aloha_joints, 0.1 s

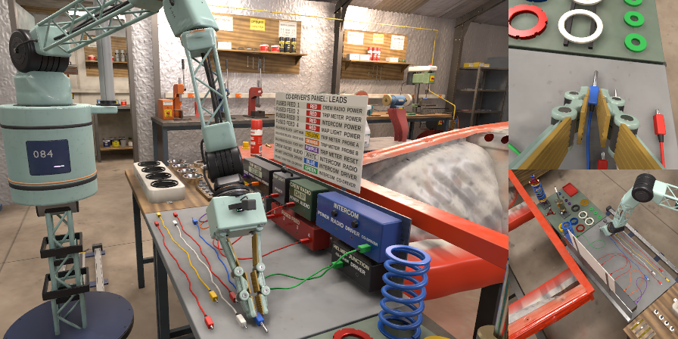R joints -33 72 93 50 -27 -18, 906 418 29, 62 -3 -79, -5 -100 0, 13. Torso joints 318. Camera 1513 123 483, -88 42 -23, 42 91 1
[-0.569, 1.262, 1.630, 0.876, -0.479, -0.308, 0.07, 0.318]

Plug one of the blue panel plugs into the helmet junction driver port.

[-0.571, 1.248, 1.658, 0.835, -0.486, -0.279, 0.00, 0.318]
